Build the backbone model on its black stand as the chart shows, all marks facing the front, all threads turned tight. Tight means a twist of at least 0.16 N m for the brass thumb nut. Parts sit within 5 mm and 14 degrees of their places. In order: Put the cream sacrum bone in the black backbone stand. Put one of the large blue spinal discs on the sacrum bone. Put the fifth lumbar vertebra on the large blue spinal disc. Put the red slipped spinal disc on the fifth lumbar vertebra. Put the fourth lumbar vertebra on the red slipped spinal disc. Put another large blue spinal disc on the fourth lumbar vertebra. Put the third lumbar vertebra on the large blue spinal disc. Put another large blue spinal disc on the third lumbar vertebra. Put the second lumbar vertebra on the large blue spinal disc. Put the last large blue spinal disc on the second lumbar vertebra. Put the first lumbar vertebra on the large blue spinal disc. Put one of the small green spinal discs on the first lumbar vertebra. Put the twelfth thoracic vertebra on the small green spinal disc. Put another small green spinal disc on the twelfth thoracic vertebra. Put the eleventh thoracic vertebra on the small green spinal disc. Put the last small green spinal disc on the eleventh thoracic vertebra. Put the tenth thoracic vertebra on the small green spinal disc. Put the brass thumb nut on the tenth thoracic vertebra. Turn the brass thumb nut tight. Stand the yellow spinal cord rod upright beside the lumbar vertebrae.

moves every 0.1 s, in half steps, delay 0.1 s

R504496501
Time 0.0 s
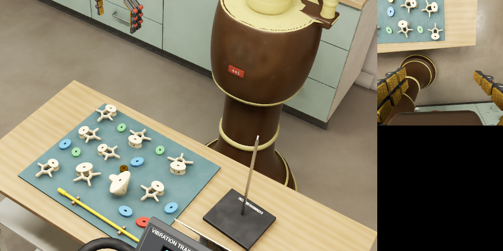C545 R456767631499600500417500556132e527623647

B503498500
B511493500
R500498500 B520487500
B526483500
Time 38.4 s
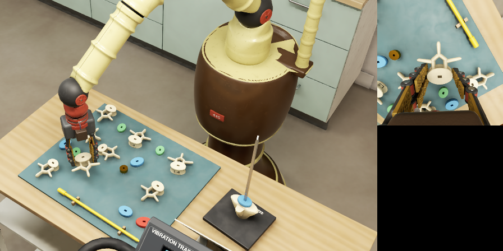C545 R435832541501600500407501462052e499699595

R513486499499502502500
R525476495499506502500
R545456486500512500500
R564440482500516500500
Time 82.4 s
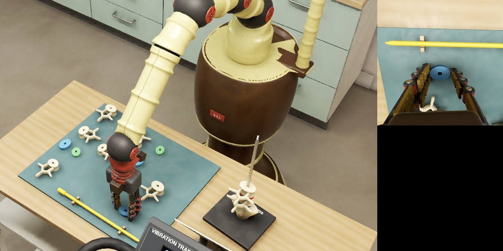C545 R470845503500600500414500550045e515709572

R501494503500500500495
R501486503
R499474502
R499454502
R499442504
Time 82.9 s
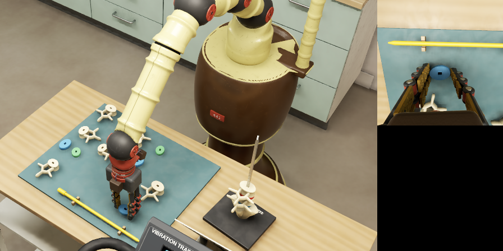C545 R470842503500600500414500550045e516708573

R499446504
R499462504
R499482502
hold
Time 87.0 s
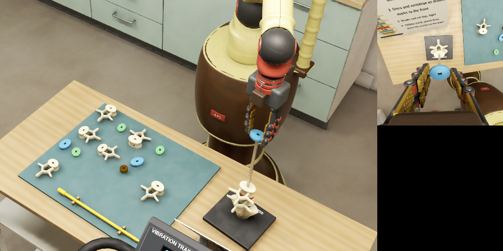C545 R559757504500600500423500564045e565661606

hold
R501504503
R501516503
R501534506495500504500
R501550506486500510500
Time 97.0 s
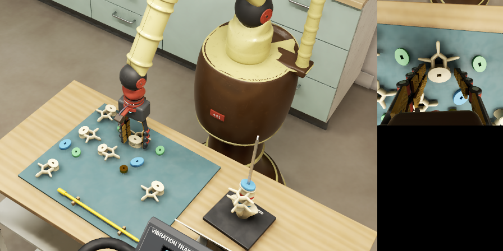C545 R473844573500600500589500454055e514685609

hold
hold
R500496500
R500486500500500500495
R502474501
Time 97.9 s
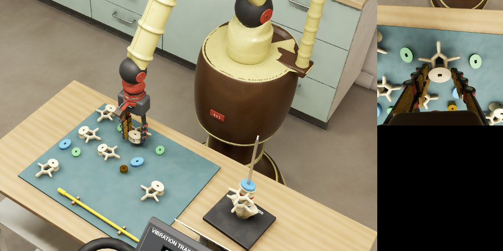C545 R473836573500600500589500454047e518680612

R502482501
hold
hold
hold
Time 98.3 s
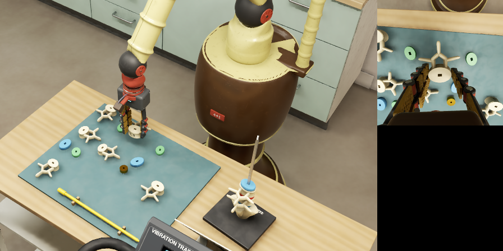C545 R473832573500600500589500454047e520678613

hold
R507490497500496500500
R513482492500490500500
R523468484500478500500
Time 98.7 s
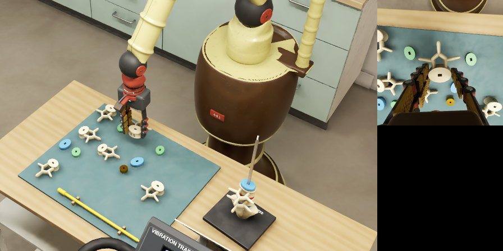C545 R474830572500600500590500456047e521677613

R531456477500468500500
R537446472500462500500
R538444470500460500500
R538444470498458499500
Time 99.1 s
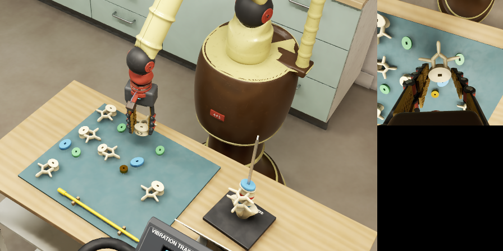C545 R480822568499600500597501476047e527673614

R540444471499458497500
R540442471499458497500
R540442468501458498500
R538444470500460500500
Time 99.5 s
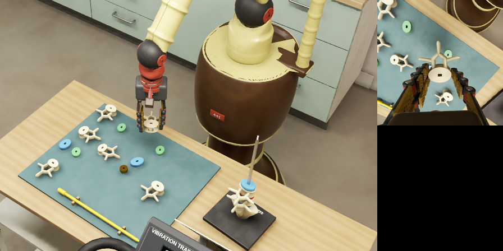C545 R488811562500600500600500506047e535668617

R538446470500460500500
R538444470499458497500
R540442471499458497500
R538444470499458497500
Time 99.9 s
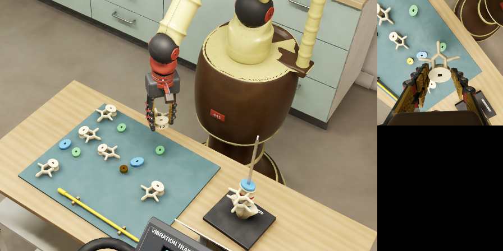C545 R496801555500600500594500535047e542664619

R538442470498460499500
R538444470501460498500
R539444473501458498500
R537444472501458498500
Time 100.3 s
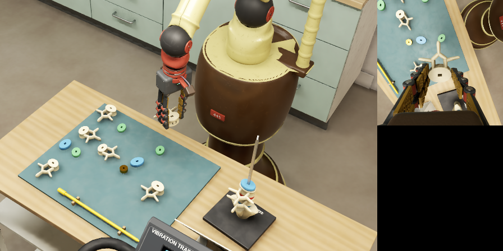C545 R504790549499600500580500560047e548661622

R537444472498458499500
R537444472498460499500
R538444470499460497500
R540444471501458498500
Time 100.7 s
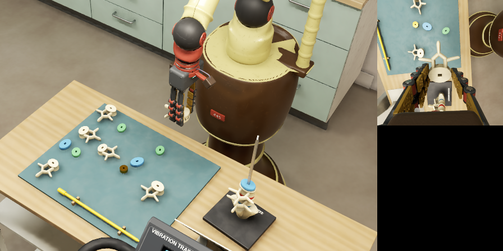C545 R512779542499600500559501581047e553659624

R537444472501458498500
R537442472498458499500
R537444472499460497500
R537444472500460500500
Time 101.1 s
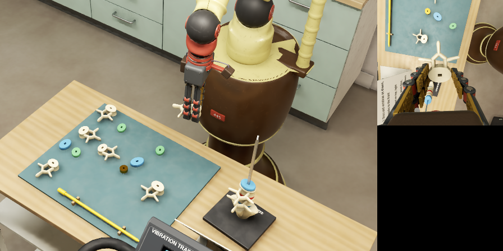C545 R520768536500600500533500595047e556657625

R540446471501460498500
R540446471501458498500
R538446470499458497500
R538450470498458499500
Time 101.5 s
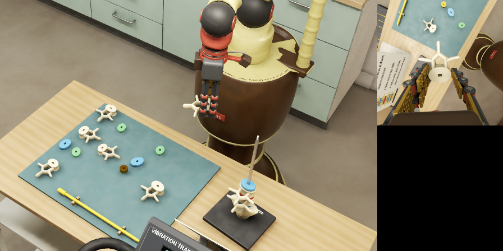C545 R528757529500600501504499600047e558657624

R541454470498460499500
R544462469500460500500
R545468467501458498500
R545474465501458498500
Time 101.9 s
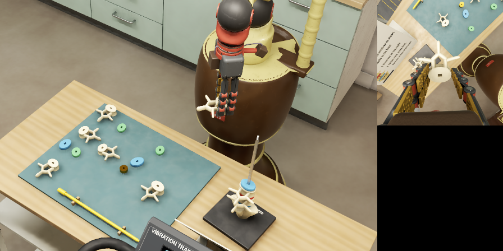C545 R537749523500600500475500597047e560657622

R547476464498458499500
R549484465498460499500
R550488463498460499500
R551496462498458499500
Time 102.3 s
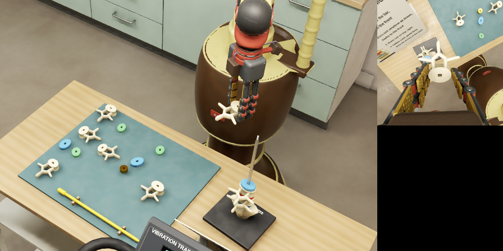C545 R547745515500600500448499586047e562658618

R551498462498458499500
R548506467501464498500
R539510473501472498500
R524518482498482499500
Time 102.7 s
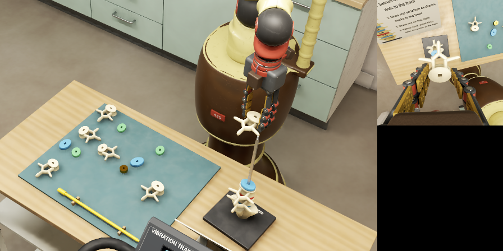C545 R557746507500600501427499568047e564660611

R512524493498490499500
R503528502498496499500
R501526503
R501522503
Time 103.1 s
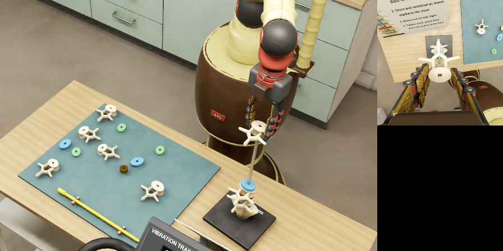C545 R559752504500600500422500563047e565662607

R501516503
R499508504
R499500504
hold
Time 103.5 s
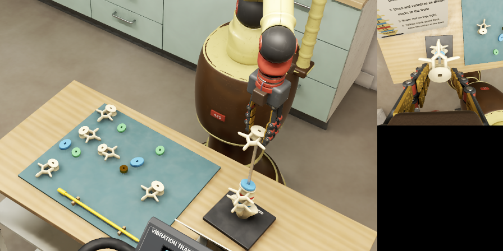C545 R559756504500600500423500563047e565662607

hold
hold
hold
R498496506
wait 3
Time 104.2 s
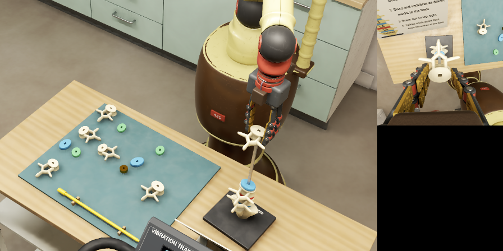C545 R559755504500600500423500563047e565662607

R501508506
R501524506
R502546504496500502500
R502558504491500506500
R503568507483500515500
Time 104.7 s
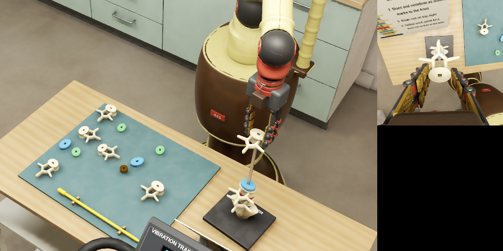C545 R559762504499600498423500563047e566663607

R502570508474500521500
R502572508470498524500e517494521
R502572508470498524500e517498511
R502572508475498520500e516506498
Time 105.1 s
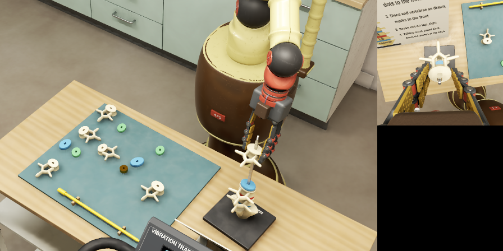C545 R560775505486598483423500563047e568662611

R503572507480500516500e513516487
R501578506490500508500e510524466
R501584506e507528452
R499574504
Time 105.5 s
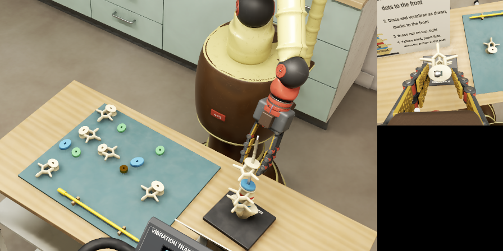C545 R560790505475592470423500563047e571664610

R499552504
R501530506
R501520506497500501513
hold
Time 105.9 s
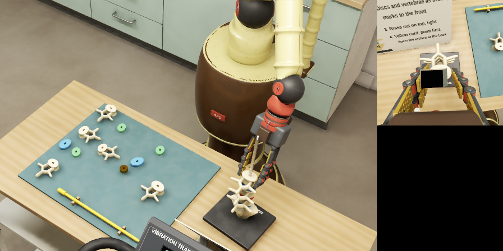C545 R560802505475592470423500563047e572668604

hold
R499498504
R499498504
hold
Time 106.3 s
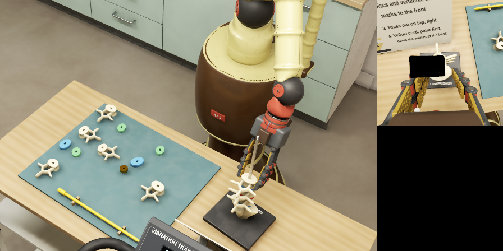C545 R560804506475592469423500563055e572668603

hold
hold
hold
R507490512
R517484525
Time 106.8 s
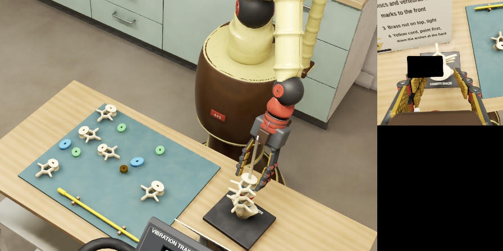C545 R560804506475592469423500563061e572668603

R533472548
R540468567503498499500
R523472579505500496500
R494486582509500494500
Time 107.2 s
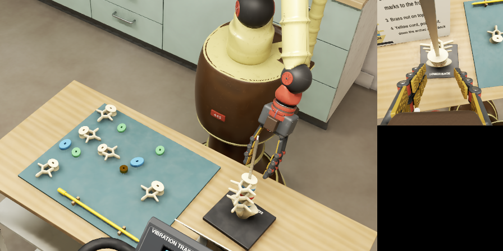C545 R567799518476592470422500563061e573663615

R454502582511502490500
R427514579514502490500
R409518574514508490500
R404518567514512490500
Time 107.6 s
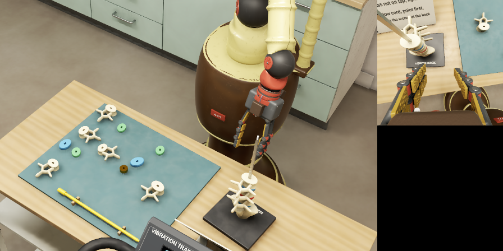C545 R557801531481595476423500564061e570661621

R399518556510518492500
R395518548509524494500
R391518539506530494500
R388518532505532496500
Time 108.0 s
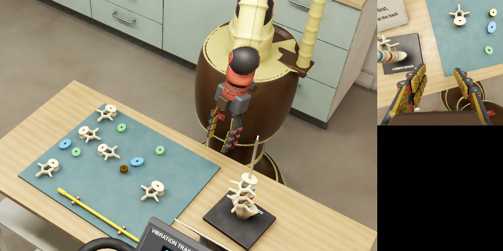C545 R537805542485598485432501574061e562660622

R386518528504534498500
R386518528504534498500
R386518528504536498500
R386518528504536498500
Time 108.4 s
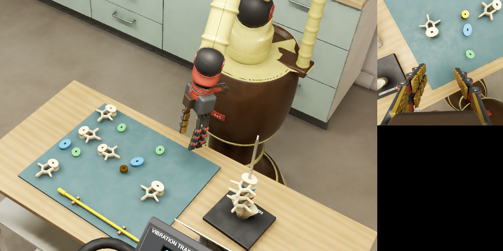C545 R514809547486599491451501587061e553662618

R384516527503536499500
R385516526501534498500
R386518528502534497500
R386518528502534497500
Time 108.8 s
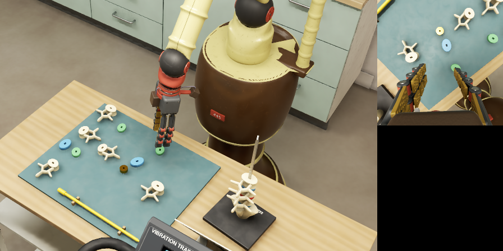C545 R491813552488599496473501596061e542666614

R384518527501534498500
R385518526501534498500
R387518527501534498500
R387518527501534496500
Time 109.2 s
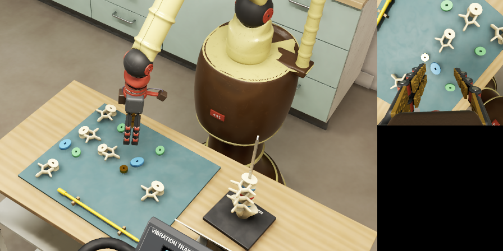C545 R466818558491600500500500600061e524674610

R387518527499534497500
R387518527499536497500
R387518527499534497500
R387516527499534497500
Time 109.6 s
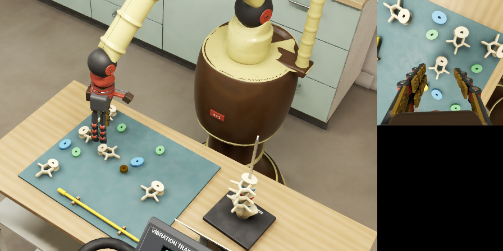C545 R445821562495600501521500598061e513681610

R390518526499534497500
R391520525498534499500
R405530522497534498500
R423540516497532498500
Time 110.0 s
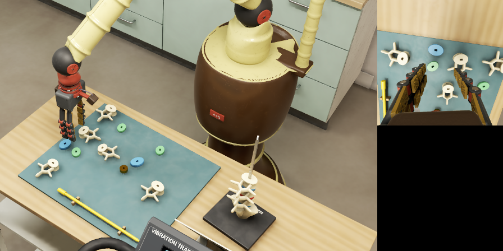C545 R423826567499600501544500590060e497692610

R455540511498524499500
R481532504500516500500
R497514501499508502500
hold
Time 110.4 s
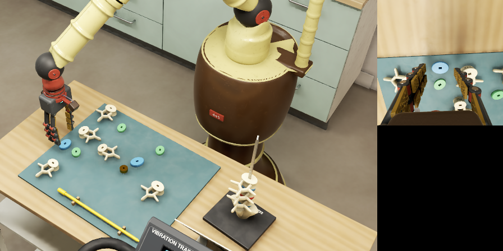C545 R414834569501600500557499582061e488702610

hold
hold
hold
hold
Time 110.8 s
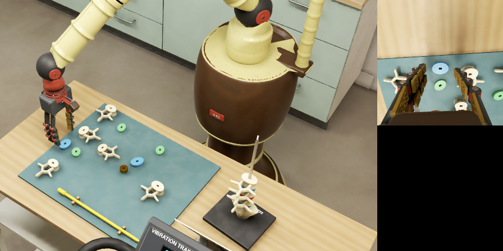C545 R414834569501600500558500582060e488702610

hold
R507496497
hold
hold
R503496499
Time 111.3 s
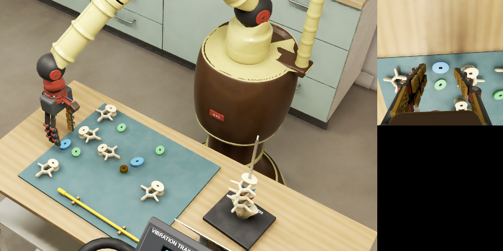C545 R414834569500600500557500582061e488702610

hold
hold
R504508501
R506520502
R508536503
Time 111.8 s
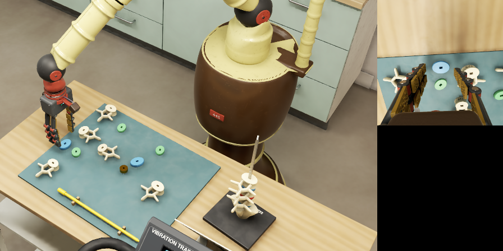C545 R414835569501600500557500582061e488703610

R504540501
R504536501
R503522499
R502508501
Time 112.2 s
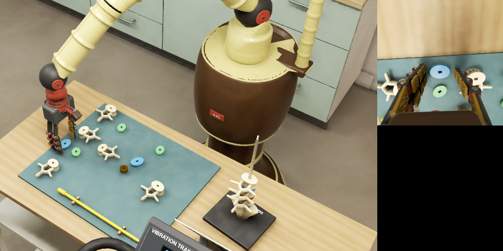C545 R415844569501600500557500582061e486707609

hold
R503496502
R504496501499500502480
hold
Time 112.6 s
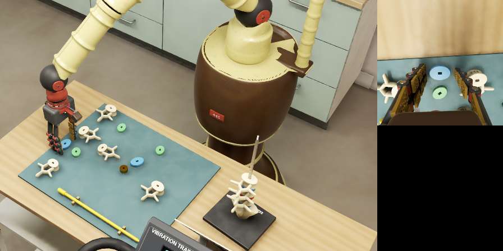C545 R415845569500600500557500582061e485708608

hold
hold
hold
hold
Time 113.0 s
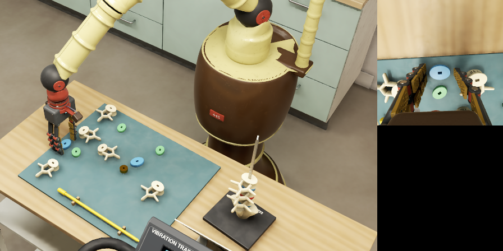C545 R415845569500600499557500582054e486708609

hold
hold
R502494501
R502484501
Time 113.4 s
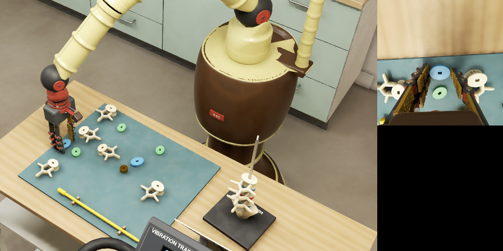C545 R415845569500600499557501582045e486708609

R502472501
R503454499
R504442501
R503446499
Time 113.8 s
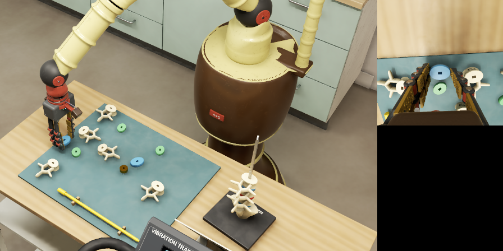C545 R415839569500600499557501582045e487705609

R502462501
R502482501
hold
hold
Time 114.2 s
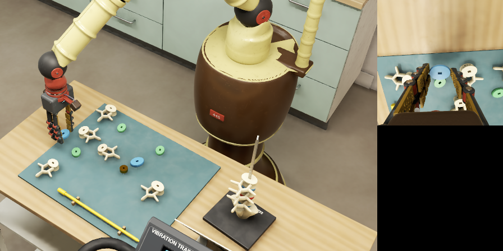C545 R415832569500600499557501582045e489701610

hold
hold
R514488497502496501500
R525478490502492501500
R546462480500486500500
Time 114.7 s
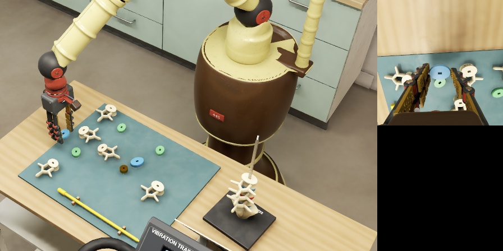C545 R415832569500600500557500582045e490700610

R568448473501482498500
R581436467501478498500
R586432463501474498500
R587432461500472500500
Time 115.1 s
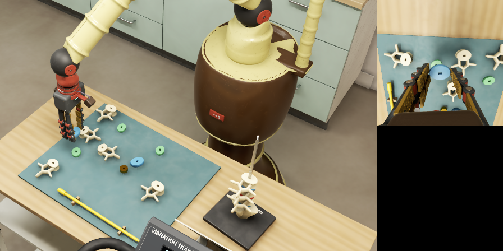C545 R427823563499600500547500588045e499691609

R590432461499474497500
R589432462499474497500
R589432462501474498500
R589432462501472498500
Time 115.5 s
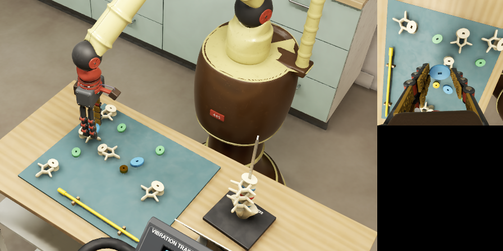C545 R445810555499600500529500596045e512680609

R590430461501474498500
R589432462499474497500
R589432462499474497500
R587432461499472497500
